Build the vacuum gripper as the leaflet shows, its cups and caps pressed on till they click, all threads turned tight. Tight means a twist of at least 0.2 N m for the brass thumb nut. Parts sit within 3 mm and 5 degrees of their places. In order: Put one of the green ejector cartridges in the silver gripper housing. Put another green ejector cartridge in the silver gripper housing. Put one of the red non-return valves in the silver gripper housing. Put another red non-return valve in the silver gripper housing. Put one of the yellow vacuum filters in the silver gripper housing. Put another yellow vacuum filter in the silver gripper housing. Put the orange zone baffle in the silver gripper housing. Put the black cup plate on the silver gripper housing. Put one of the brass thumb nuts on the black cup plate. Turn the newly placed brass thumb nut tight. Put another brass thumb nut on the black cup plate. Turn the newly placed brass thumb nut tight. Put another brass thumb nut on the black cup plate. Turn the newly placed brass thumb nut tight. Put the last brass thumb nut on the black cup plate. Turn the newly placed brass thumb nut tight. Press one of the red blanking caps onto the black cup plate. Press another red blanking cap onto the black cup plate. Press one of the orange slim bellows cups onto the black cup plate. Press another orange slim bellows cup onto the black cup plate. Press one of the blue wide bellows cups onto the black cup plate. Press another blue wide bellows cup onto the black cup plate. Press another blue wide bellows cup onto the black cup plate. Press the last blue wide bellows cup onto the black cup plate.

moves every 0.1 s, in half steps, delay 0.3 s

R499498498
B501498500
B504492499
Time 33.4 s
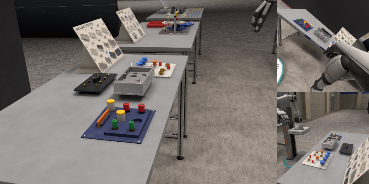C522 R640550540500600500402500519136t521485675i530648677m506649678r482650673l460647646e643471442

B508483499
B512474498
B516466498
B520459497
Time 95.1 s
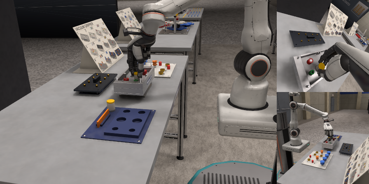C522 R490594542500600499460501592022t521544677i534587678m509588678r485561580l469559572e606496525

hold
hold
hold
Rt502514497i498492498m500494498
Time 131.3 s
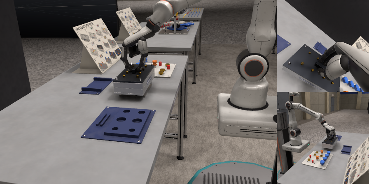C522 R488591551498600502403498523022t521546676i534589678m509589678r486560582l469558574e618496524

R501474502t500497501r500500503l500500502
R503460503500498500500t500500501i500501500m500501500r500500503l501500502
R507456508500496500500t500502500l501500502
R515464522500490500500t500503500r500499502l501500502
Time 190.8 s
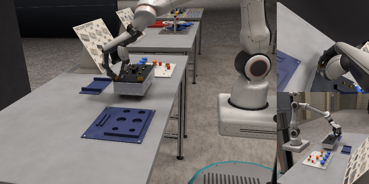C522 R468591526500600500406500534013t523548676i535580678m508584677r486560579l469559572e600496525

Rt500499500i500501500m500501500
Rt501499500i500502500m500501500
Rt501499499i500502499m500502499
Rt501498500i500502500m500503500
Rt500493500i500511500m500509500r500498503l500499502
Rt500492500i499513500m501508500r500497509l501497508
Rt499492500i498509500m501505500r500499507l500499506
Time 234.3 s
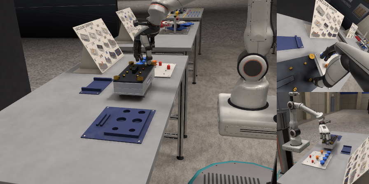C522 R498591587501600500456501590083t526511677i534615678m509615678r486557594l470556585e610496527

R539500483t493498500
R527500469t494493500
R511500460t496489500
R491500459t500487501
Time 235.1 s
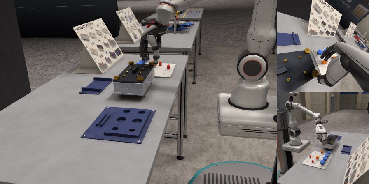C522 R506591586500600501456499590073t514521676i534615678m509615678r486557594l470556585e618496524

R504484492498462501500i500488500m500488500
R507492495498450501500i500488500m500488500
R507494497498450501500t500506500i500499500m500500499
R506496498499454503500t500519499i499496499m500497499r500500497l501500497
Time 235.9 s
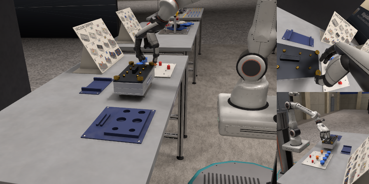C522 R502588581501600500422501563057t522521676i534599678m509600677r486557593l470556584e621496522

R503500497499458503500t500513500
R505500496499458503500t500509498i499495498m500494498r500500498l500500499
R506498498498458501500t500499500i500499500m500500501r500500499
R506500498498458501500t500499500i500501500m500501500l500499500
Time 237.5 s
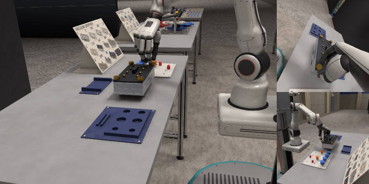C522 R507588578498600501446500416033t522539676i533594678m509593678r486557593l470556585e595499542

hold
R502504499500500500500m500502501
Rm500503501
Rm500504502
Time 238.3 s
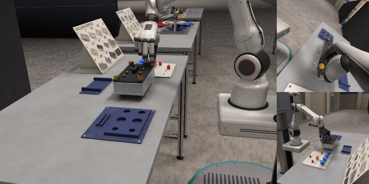C522 R508591577499600500467500405032t522539676i533594678m509591677r486557593l470556585e590501546

R501502497502560499500t500503500i500496500m500496500
R502502499503570501500t500503500i500496500m500497500
R504502499503572501500t500499500i500496500m500496500
R504502499503574501500i500497501m500501501
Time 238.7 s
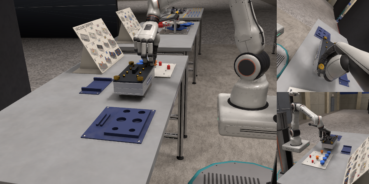C522 R508591577501600499452499412022t522544676i533588678m509586677r486557593l470556585e592500544

R504502499503574501500t501509498i500499500m500497499l500500499
R504502499503574503500t503523493i499495497m499492496r500501496l500500497
R502504499503572503500t504533489i498488495m499485493r500500496l501500496
R502502499503564501500t504533488i497487495m499484493r500500496l501501496
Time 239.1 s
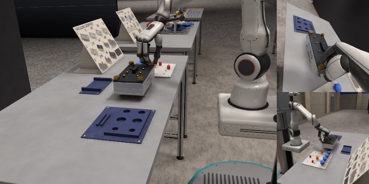C522 R508591576501600499414500450021t521542677i534583678m509585678r486557593l470556585e604496534

R502502499503558501500m499484493r500500496l501501496
R502502499503554501500m499483493r500500496
R502502499502546499500t503531488r500501496l500501497
R502502499502542499500i498487495r500501496l500501497
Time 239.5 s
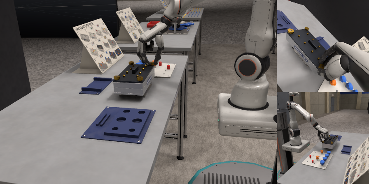C522 R508591576500600499400500493015t522547676i533582677m509585677r486557589l470556581e616496523

R502502499502540499500
R502502499502540499500r499501496l500501497
R502502499502540499500
R502502499502540499500
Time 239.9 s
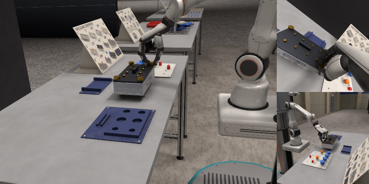C522 R508591576500600499404500528015t522547676i533583677m508585677r486558585l470557577e623497519

R502502499502540499500t502530489r500502498l500501498
R502502499499544498500
R502502499499548498500
R502502499501550497500
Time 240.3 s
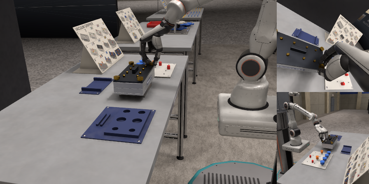C522 R508591576500600500419500559015t521548676i533583677m508585678r486559581l469559574e627497519

R502502499501552497500
R502500499499556498500
R502500499499556498500
R503500501499556498500
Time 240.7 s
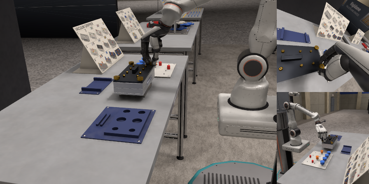C522 R507591576499600500445500583015t521548676i533583677m508586678r486560580l469559572e625497522

R501500502499556498500t508530489m499482492r499501499
R503500501499556498500t512530489
R502500499499556498500
R502500499499556498500
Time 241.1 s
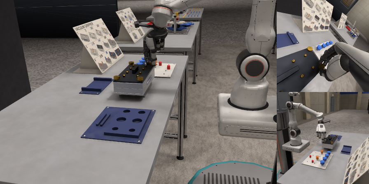C522 R507592576499600500484500599014t513548675i534582677m509585678r486560580l469559572e616496525

R500500500499554498500
R500500500499538498500t512530489
hold
hold
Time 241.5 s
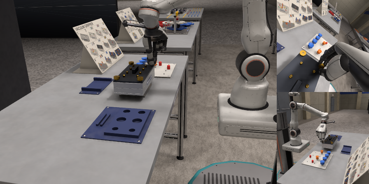C522 R507591576500600500525500597014t515549675i534583677m508585677r485561579l469559572e603496527

R503500501500522500500
R503500501500546500500t513529489m500482491
R502500499500556500500
R502500499500554500500
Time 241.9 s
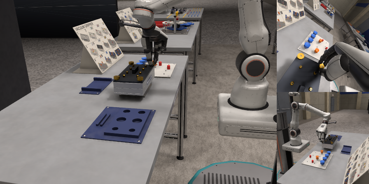C522 R507591576500600500538500593013t516549675i534583677m508585678r485561579l469559572e597497528

R502500499499534498500
Rt513529489i497486495
hold
hold
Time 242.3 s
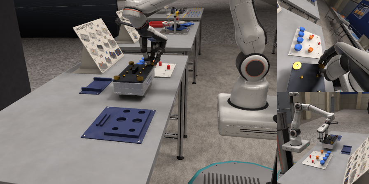C522 R507591577499600501567500574013t517549675i534582677m509585678r485561579l469559572e587499531

R502500499500524500500
R502500499500548500500t514529489m499481491
R502500499498556501500
R504502499498554501500
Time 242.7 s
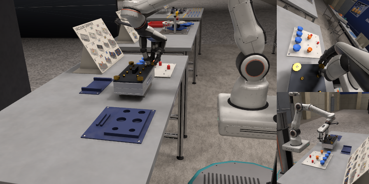C522 R507591577500600500572499570013t517549675i535582677m509585678r485561579l469559572e585500531

R503500497498534501500
R503500497t516530489
R503500497500504500500
hold
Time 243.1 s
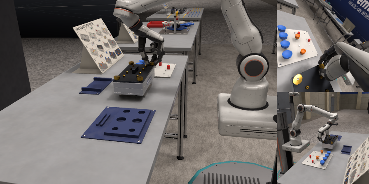C522 R507591577500600500592500538013t516549675i535581677m509586678r485561579l469559572e577503535

Rt518530489m499479490
Rt514523493i497490496m499484493
Rt505508498i499497499m500494498
Rt500499500i500501500m500501500
Rt500499500i500502500m500501500
Rt501498500i500502500m500501500
Rt501498500i499502500m500501500
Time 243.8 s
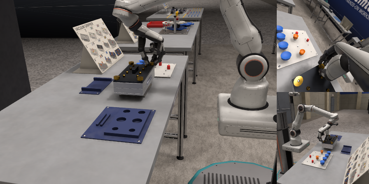C522 R507591577500600501593500537014t516549675i535581677m509587678r485561579l469559572e576504535

Rt502494500i500507500m500505499r500499502l500499502
Rt504491501i500509500m500506499
Rt505490502i499510501m500504500r500497509l501497507
Rt506492502i498505501r500498506l501499504
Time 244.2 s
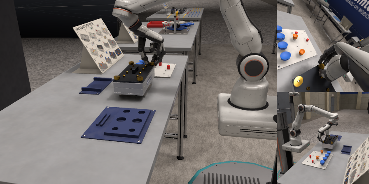C522 R507591577500600501593500536018t516547675i536584677m509589678r485561579l469559572e575504535

Rt505494501i498501500l501498508
R501494502500492500500t504495501i499498500r501498505l501499506
R503488501499482498500i500499500
R502486499500462500500t499501501r500499504
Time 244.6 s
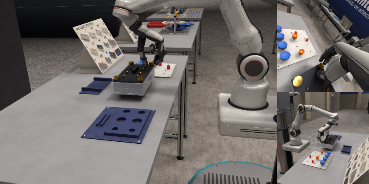C522 R507591576500600500593500535034t520539676i534595678m509594678r486558586l469557578e576504535

R503488501500442500500t498504500r500500502l501500501
R504492500500426500500r500501502
R504496499500418500500t497503499r500501502
R502496499501412502500
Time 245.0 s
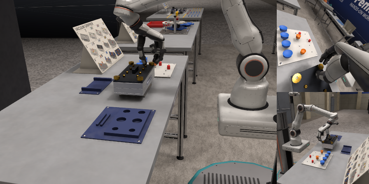C522 R507590577500600500590500544038t524534677i533594678m509594678r486556591l469556584e579503534

R502496499501406502500
R504496500501402502500
R504496500501402504500
R504498500501408504500
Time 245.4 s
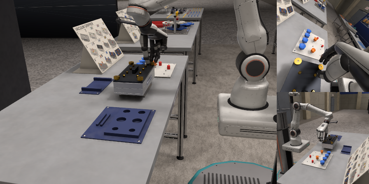C522 R507589577501600499545500590033t521539677i534594678m509594678r486557593l470556584e595497529

R504498499501416504500
R502498499499426503500
R503496501499440503500
R503496501500452504500
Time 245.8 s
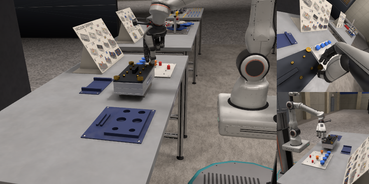C522 R507589577502600500474501597033t521539676i534594678m509594678r486557593l470556584e617496525

R503496501500456504500
R503498501500456504500
R501498502499456503500
R501498502501460502500
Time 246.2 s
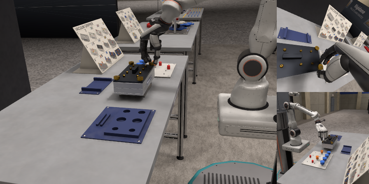C522 R508589576502600500433501574033t521539676i534594678m509594678r486557593l470556584e626497521

R501498502499460503500
R501498502499460503500
R501500504499460503500
R501500502498458501500
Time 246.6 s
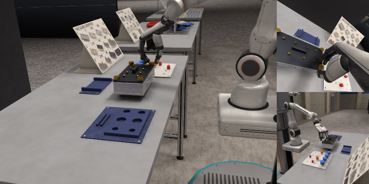C522 R508589576501600501412501548033t521539676i534594678m509594678r486557593l470556584e627497518

R501498502498456501500
R501498502498454501500
R501498502498450501500
R501500502498442501500
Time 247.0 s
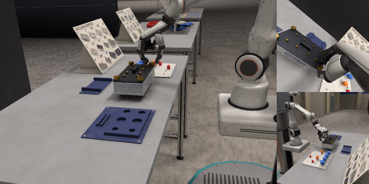C522 R508589576501600501402500519033t521539676i534594678m509594678r486557593l470556584e623497519

R501500502498440501500
R501506502496452500500
R501512502497470499500
R500514500497486499500
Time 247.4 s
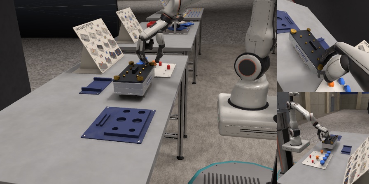C522 R508589576500600501402500480033t521539676i534594678m509594678r486557593l470556584e615496523

R502510499
R502506499
hold
hold
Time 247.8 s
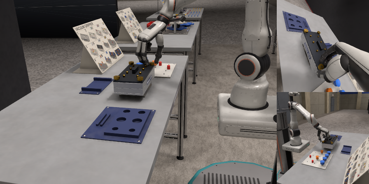C522 R508591577500600501410500456033t521539676i534593678m509594678r486557593l470556584e608496529

Rt500503500i500498501m500496500
Rt500504500i500497501m500495500
R501502502t500504500i500496500m500495500
Rt500504500i500494500m500495500
Rt500504500i500494500m500495500
Rt500499500i500495500m500495500
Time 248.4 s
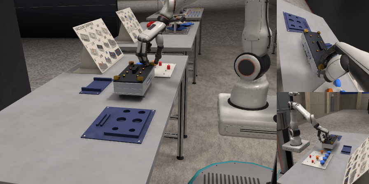C522 R508591577499600500410499456028t521542676i533591678m509591678r486557593l470556584e608496530

Ri500493500m500495500
Rt500503499i500497499m500499499
Rt501517496i499492497m499494497r500501498l500500498
Rt503529491i497487494m499488494r500500496l500500496
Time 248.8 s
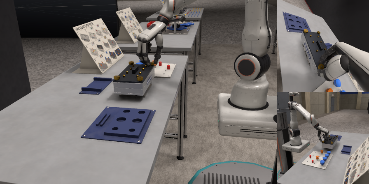C522 R508591577500600500410499456021t521544677i534586679m509586678r486557593l470556584e608496530

R504504499502506499500t504535487i497482493m499484492r500500496l501500496
R502502499502528499500m499485493r500500496l501501496
R502502499500546500500t505533488r500500496l501501496
R502502499500554500500r499500496
R502502499502556499500t508533488m500484492r499501496l500501497
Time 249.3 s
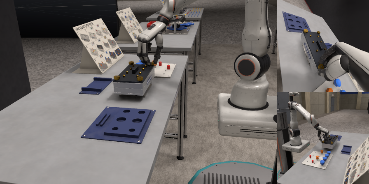C522 R508591577499600500409499458016t520546676i534584678m509583677r486557590l470556581e608496529

R502502499502556499500t510533488m500483492r500501496l500501497
R502502499502554499500
R502502499502548499500t513532488r500501497l500501497
R502502499502542499500
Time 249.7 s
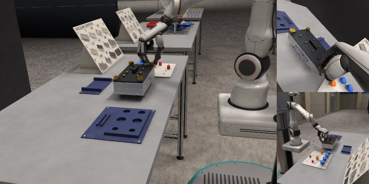C522 R508591577500600499400500494014t516547676i535581677m508584677r486557585l470557577e617496522

R503502501502540499500t514532488i496487495m499481492r499502498l500501498
R501502502502540499500
R501502502502542499500
R503502503502542499500t518532488i496489496m498480491r500502498
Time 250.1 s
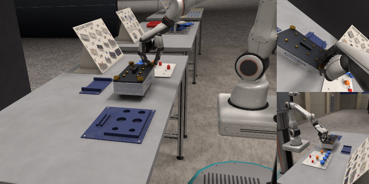C522 R508591576500600499404500529012t515548675i535579677m509585678r486558581l469559573e624497518

R503502503501544497500
R504502505499542498500t522532488m498479490
R504502505499528498500
Rt524532488m498478490
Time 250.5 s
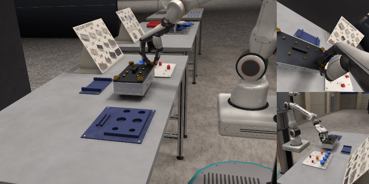C522 R507591576499600500415499552012t511548675i534577676m510586678r486560580l469559572e627497519

hold
Rt526533487
R505502507499510498500
R505502507499530498500
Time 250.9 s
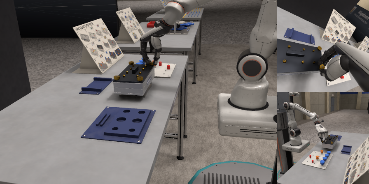C522 R507591576499600500428499569012t511549675i534577677m510587678r486561579l469559572e627497520

R504502505499550498500
R504502505499558498500
R505502507501556497500
R511502507501538497500t502521492i497490496m499474488
